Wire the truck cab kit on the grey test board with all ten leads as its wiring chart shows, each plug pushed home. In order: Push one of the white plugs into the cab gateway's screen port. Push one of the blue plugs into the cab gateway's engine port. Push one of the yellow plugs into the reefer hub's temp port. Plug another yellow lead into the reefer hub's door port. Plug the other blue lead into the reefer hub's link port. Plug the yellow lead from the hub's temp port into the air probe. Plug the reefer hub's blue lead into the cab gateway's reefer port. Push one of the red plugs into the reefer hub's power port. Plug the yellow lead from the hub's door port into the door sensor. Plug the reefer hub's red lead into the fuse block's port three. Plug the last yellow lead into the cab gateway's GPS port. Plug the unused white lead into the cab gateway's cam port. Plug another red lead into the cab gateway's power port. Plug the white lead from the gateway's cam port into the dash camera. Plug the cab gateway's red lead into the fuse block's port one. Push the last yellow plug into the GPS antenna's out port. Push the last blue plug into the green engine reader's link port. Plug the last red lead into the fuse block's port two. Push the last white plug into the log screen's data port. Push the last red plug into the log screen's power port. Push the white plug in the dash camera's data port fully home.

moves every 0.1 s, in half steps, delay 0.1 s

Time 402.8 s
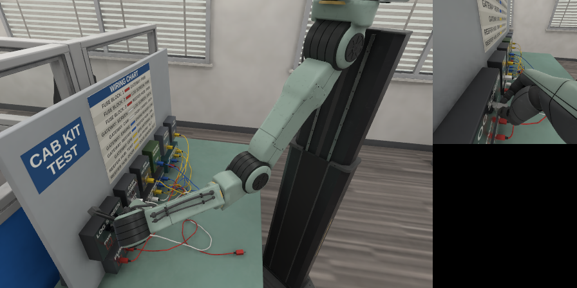C532 R431660374447584512528504596000t517543648i522570650m508554576r486552567e528607382

R506500503
R504500501500496500500
hold
hold
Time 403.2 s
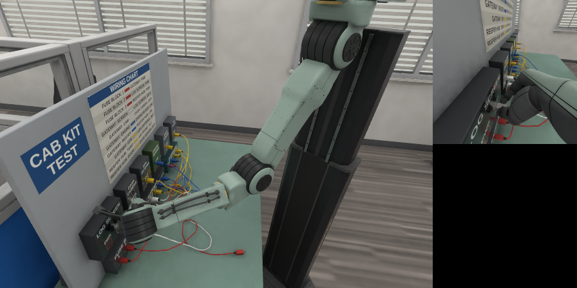C532 R432660375446584508521504598001t519542648i522570650m508554576r486552567e532611385

hold
Rt502519493i503480492
Rt500501500i500499500
Rt500499500i500501500
hold
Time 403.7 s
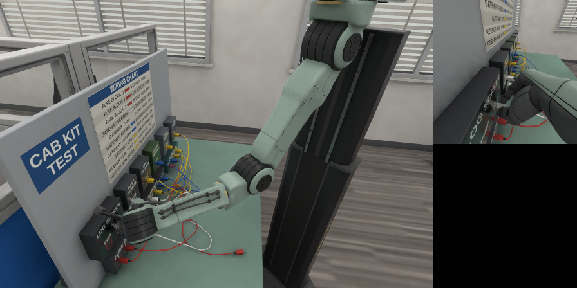C532 R432660375446584508520504598001t519542648i523570650m508554576r486552567e532611385

Rt500500499i500500499
Ri500500499
Rt500496500i499504500m500500501r500500501
Rt500492500i498509500m500499506r500498505
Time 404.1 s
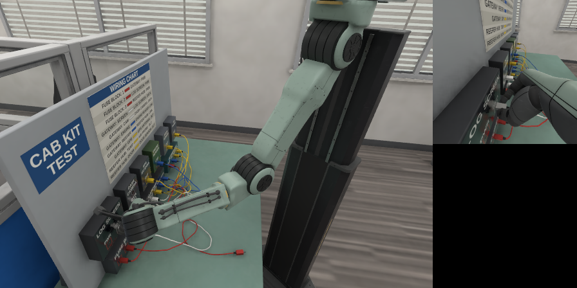C532 R432660375446584508520504598005t519539648i523573650m508554576r486552567e533611385

Ri498508500m500498509r500499506
Ri499504500m500499505r500499506
Rt501499501m500500503r500499506
Ri500499500m500500503r500498505
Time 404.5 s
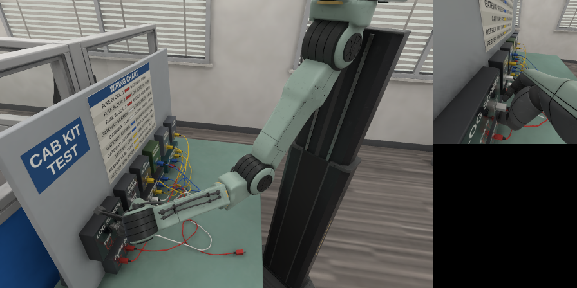C532 R432660375446584508520504598016t519532648i521581650m508552583r487550574e533611385

R504494499t501501500m500500503r500498504
R510480499m500500503r500499503
R520470497m500500503
R534466496
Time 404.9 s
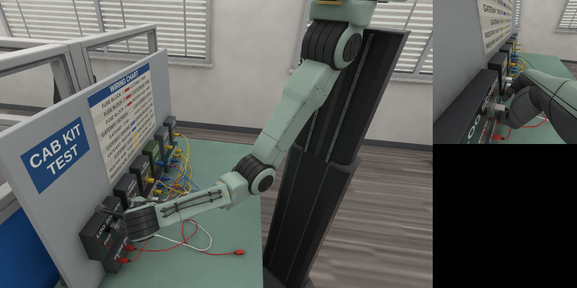C532 R433657374446584508520504598014t520533648i521580650m508552587r487548579e534611386

R544470494m500500502
R547476492
R545480492
R540484495
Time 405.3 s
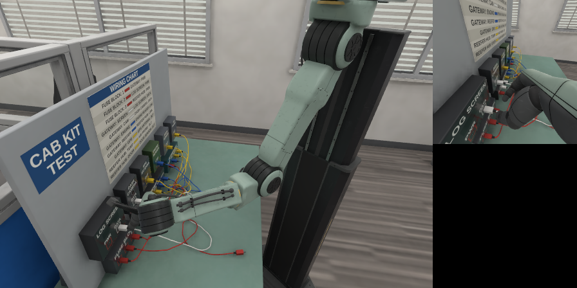C532 R443651373446584507520504598014t520533648i521580650m508552589r487548580e540615387

R528488496
hold
hold
hold
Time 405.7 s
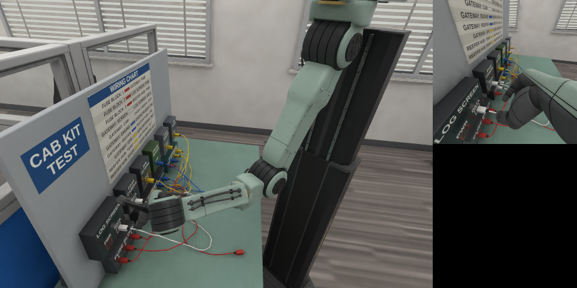C532 R448649372446584507520504598014t520533648i521580650m508552589r487548580e544617388

hold
hold
R536500497498494496500t500499500i499500500
R568500493497484492500
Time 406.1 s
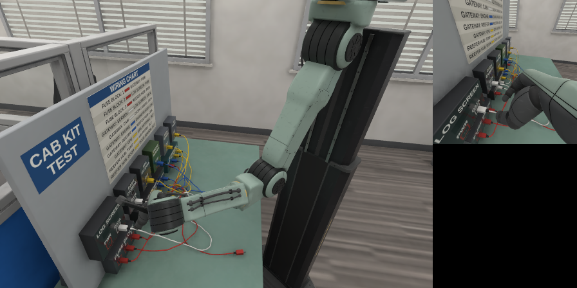C532 R449649372447584507520504598014t520533648i521580650m508552589r487548580e544616388

R560500498497476488500
R535500506496472484500
R521502507494468483500
R519502508494466485500
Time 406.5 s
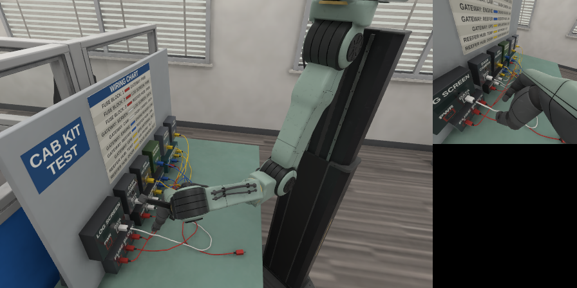C532 R461649372455589495501506600015t520532648i520581650m508552589r487548580e554621395

R519502508496466486500
R521502507497466488500
R521502507495464491500
R519504510495464491500
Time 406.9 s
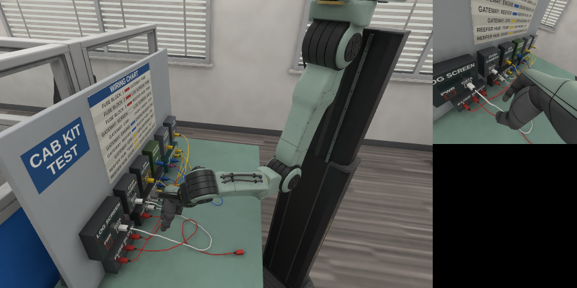C532 R466650373468593481475511596015t520532648i520581650m508552589r487548580e560623401

R517508508495464493500
R517508508493466495500
R517508508493466495500
R517508508493464495500
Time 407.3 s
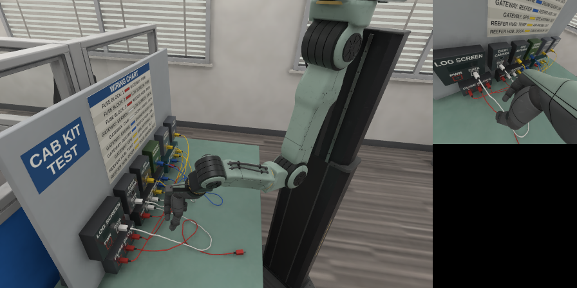C532 R470652374480593470451517585015t520532648i520581650m508552589r487548580e568625408

R519508506493464495500
R519508506494464497500
R517508508494464497500
R519510508492464497500
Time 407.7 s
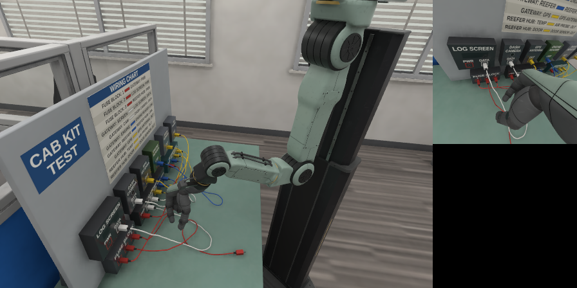C532 R474653375492592462432523570015t520532648i520581650m508552589r487548580e575625413

R521510507492464499500
R519508508492466499500
R519510506494466497500
R519510506494464499500
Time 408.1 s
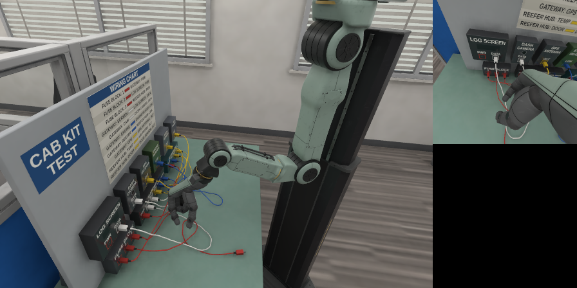C532 R480655376507590456414528544015t520532648i520581650m508552589r487548580e582625415

R519512506492464499500
R519512506492464497500
R519510506492464497500
R519510506494464499500
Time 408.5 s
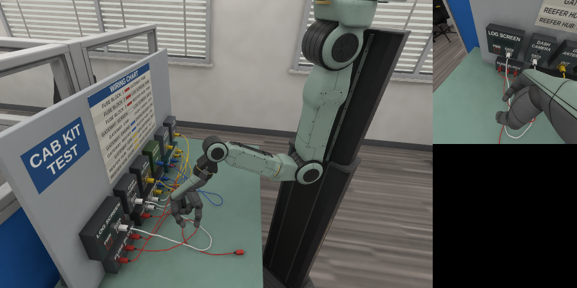C532 R485658378521587455406531516015t520532648i520581650m508552589r487548580e584625415

R519512506494464499500
R519512506492464497500
R519510506492464497500
R519512504492464499500
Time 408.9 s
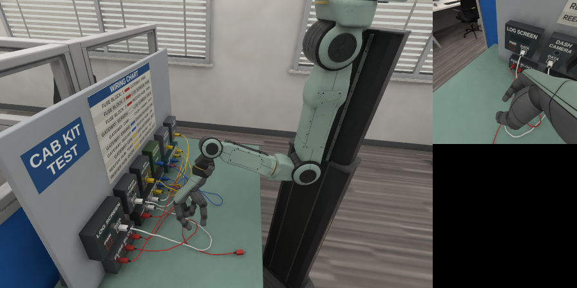C532 R490660379535584458406532487015t520532648i520581650m508552589r487548580e582625414

R519512504492464499500
R519512504492464499500
R521514503492464499500
R521514503492466499500
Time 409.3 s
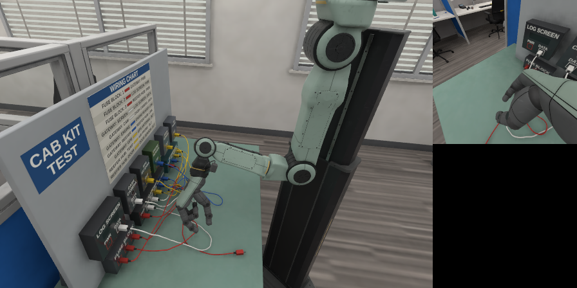C532 R494663380546581464414531460015t520532648i520581650m508552589r487548580e578625413

R521516503490466499500
R521518503490464499500
R520518501490464499500
R522520501490464501500
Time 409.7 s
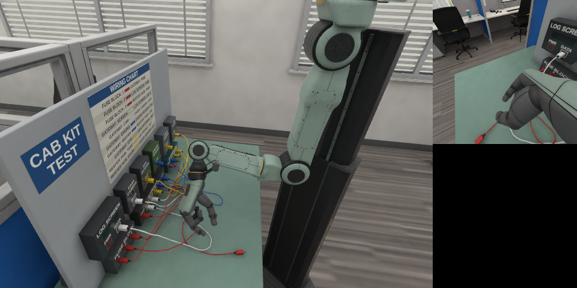C532 R499666381554579471426528438015t520532648i520581650m508552589r487548580e574625414

R522522501490466501500
R522522501490466503500
R524526501488464503500
R524528499488466503500
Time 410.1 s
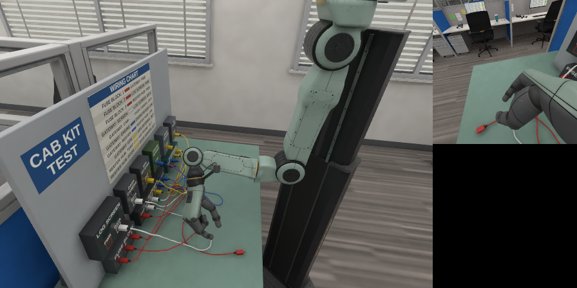C532 R505672382559578482448520417015t520532648i520581650m508552589r487548580e570625414

R522528499489466505500
R524528499487466508500
R526530499487468508500
R526532499487468508500
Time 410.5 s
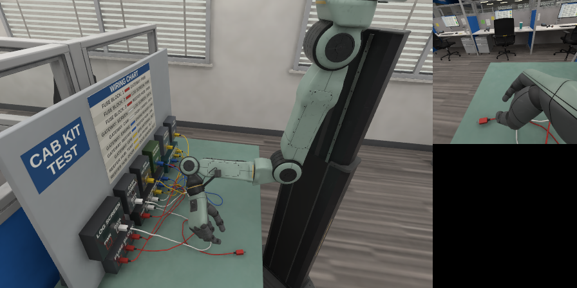C532 R510678382560580490472509404015t520532648i520581650m508552589r487548580e567625414

R524536499489472505500
R522542499491480505500
R518546498494488503500
R514544498
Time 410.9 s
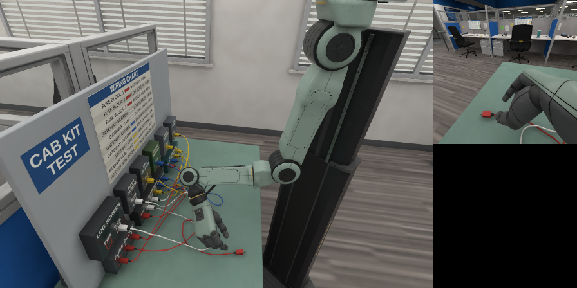C532 R516687382558581494490500400015t520532648i520581650m508552589r487548580e565625414

R506526499
hold
hold
hold
hold
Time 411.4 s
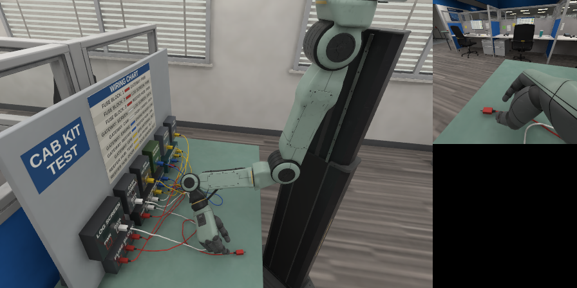C532 R517692381558581495491500400015t520532648i520581650m508552589r487548580e565625414

R526500499500488502500
R550502496500476502500
R552508495500474500500
R542514497500478498500
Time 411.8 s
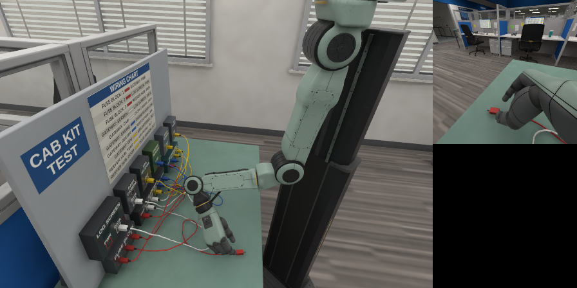C532 R522692381557582500500500400015t520532648i520581650m508552589r487548580e568625413

R524524497500488498500
R510534499500496500500
R502532500
R500522500
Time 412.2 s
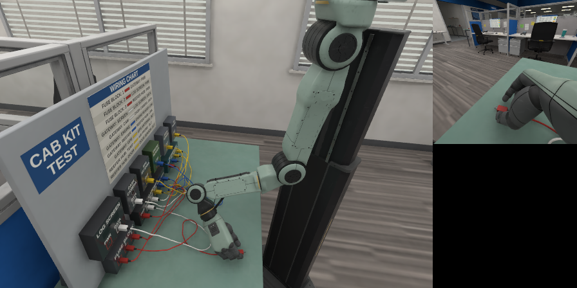C532 R529699381557582506511500401015t520532648i520581650m508552589r487548580e569625413

R498512500
hold
hold
Ri500497500
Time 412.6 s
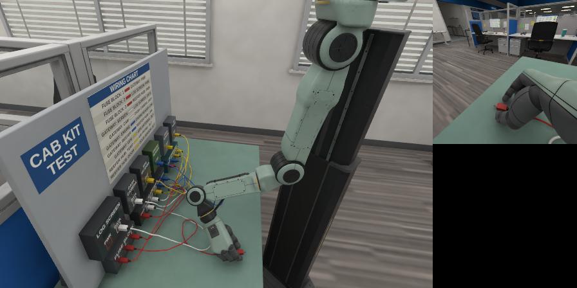C532 R528700381557582506511500401015t521532648i520581650m508552589r487548580e567625413

Rt499504500i501494500
hold
Ri501493499
Rt498504500i500494500
Rt498504500i500495500
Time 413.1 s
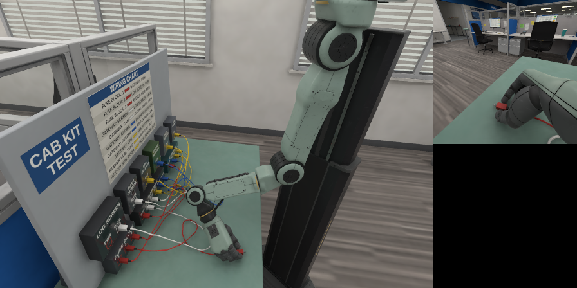C532 R528700381557582506511500401010t521534649i521574650m508552589r487548580e567625413

Rt498505500i500495500
Rt498506500i501494500
Rt498507499i501495500
Rt498508498i501494498
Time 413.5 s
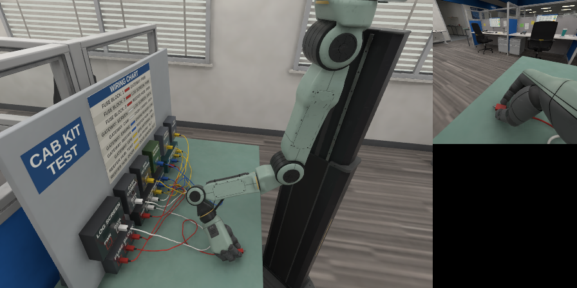C532 R528700381557582507511500401005t522536650i522569651m508552589r487548580e567625413

Rt500523492i504480491m500500497r500500497
Rt502535485i506468483m500500496r500500496
R504502499t503539483i507464481
Ri506464480m500500496r500500496
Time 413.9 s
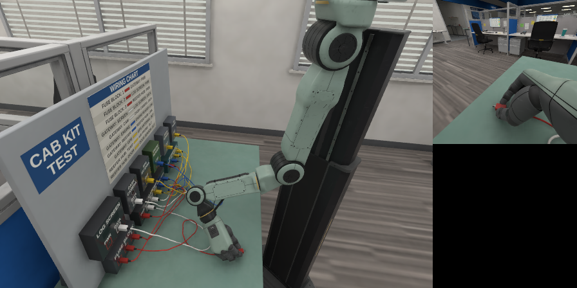C532 R528701381557582507511500401002t522539649i523567650m508552586r487548577e568625413

Rm500500496
Rm500500496r500500497
Rm500500496r500501497
R500498500
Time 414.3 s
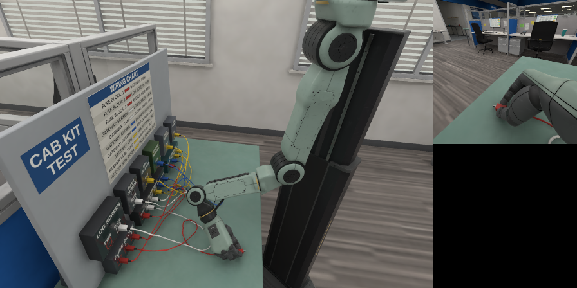C532 R528701381557582506511500401001t521539649i522567650m508552581r487548573e568625413

R498482496m500500496r500501497
R495464493500502500500t503535485i507466483r500501497
R487456492502512500500t502528489i505473487m500501497r500501497
R479458493504522499500t502525491i505475489m500501498
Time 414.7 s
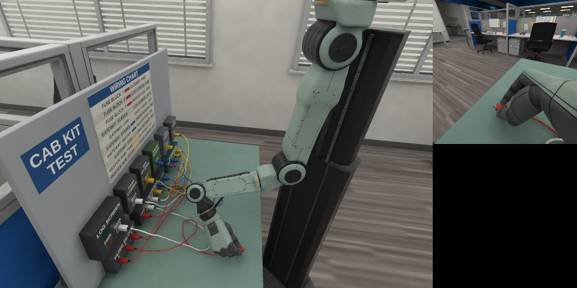C532 R527695380557582506509500400001t521539649i522567650m508552577r487550569e569625413

R471464492504530499500t502529489i505472487m500502498r500501498
R469468492504534499500t503532487i506468484m500501499r500502499
R469470492504536499500t504536485i507465482
R469470492504536499500t504537483i507463480
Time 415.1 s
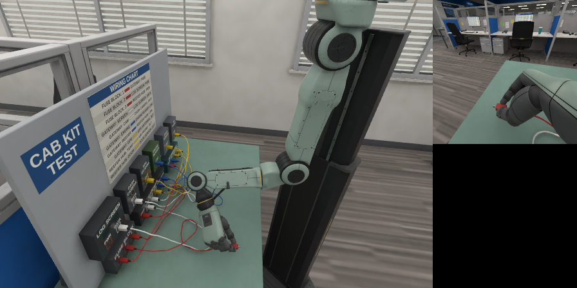C532 R521687378557582495485504401002t521539648i522567650m508554575r487552567e572625413

R469470492504536499500
R469470492502536500500
R469472492502536500500
R469472492504536499500
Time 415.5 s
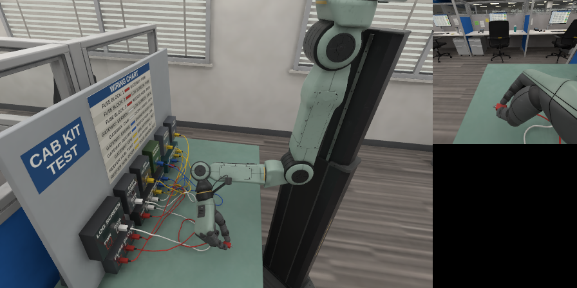C532 R513680375554582481458506409002t521540648i522567650m508554575r487552567e576625413

R470474490504534501500
R470476488504534501500
R470478490504536499500
R470480490504536499500t504533486i506467483
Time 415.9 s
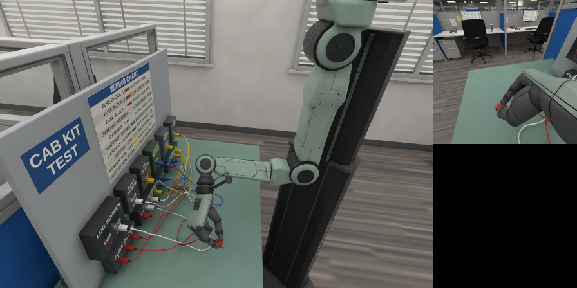C532 R506675372547583470435509424002t521540648i522567650m508554575r487552567e581625413

R470482490504536501500t505537484i508464481
R472484489504536501500
R473486491504536499500i508463480
R473488491504536499500i508463480
